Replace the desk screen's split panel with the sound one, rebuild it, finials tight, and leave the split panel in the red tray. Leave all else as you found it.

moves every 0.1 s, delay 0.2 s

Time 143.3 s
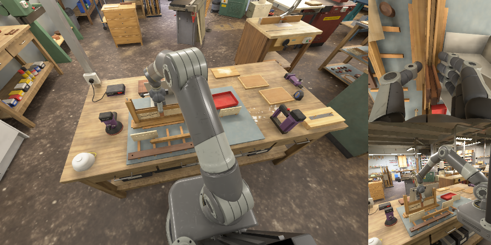C553 R460675413498600509479491597035t500470676i530528679m500529678r470528679e501554333 E489553

R500500500t500506500i500493500r500494500
Rt500506500m500495500r500494500
Rt500506499i500493499m500494499r500494499
Rt500506500i500493500m500495500r500494500
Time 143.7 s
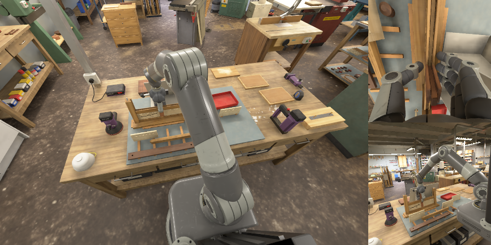C553 R460675413498600509479491597028t500474676i530523679m500525678r470524679e501554333 E489553

Rt500506500i500494500m500495500r500494500
Rt500502500i500499500m500496500r500495500
Rt500500499m500495500r500499499
Rm500495500
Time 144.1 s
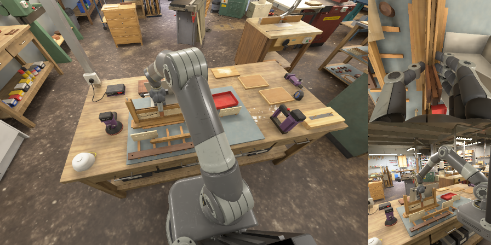C553 R460675413498600509479491597018t500478677i530518679m500519678r470518679e501554333 E489553

Rt500508497i500495498m500498499r500496498
Rt500517494i500490497m500495498r500491498
Rt500525490i500486495m500491496r500487496
Rt500526489i500486495m500489495r500487495
Ri500485495m500488495r500486495
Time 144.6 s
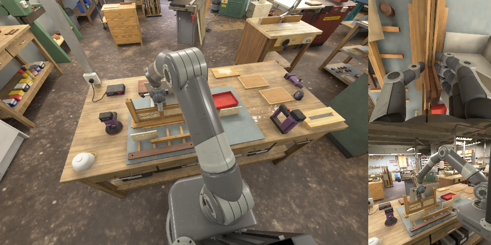C553 R460675413498600509479491597015t500479676i530517678m500517678r470517678e501554333 E489553

Rt500524489
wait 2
R500496500
R500491500
R500483500
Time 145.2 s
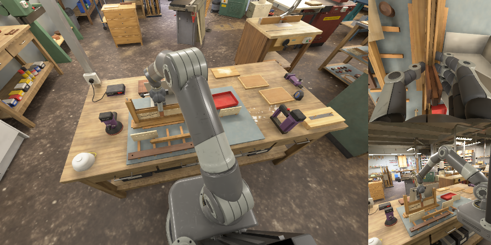C553 R460675413498600509479491597014t500480676i530517679m500517678r470517678e501554333 E489553

R500478500
R500473500
R500472500
R500471500
